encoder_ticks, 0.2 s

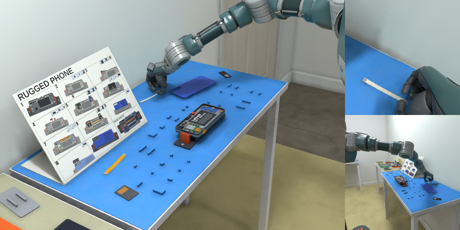R joints 77 56 -107 69 46 -50 88, 626 -470 8, 3 -5 -100, 68 -73 6, 4, tips 17 33 106, 18 61 108, 6 43 74, -10 40 66, -21 39 60. Torso joints 702. Base. Camera 456 1052 799, 7 -86 -50, -100 -6 -3
2918,2685,835,2830,2567,1476,3047,4,17,33,106,18,61,108,6,43,74,-10,40,66,-21,39,60,702,0,0,2048

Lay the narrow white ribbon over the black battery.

2915,2683,837,2826,2565,1481,3050,5,17,33,107,18,61,108,6,43,74,-10,40,66,-21,38,59,702,0,0,2048
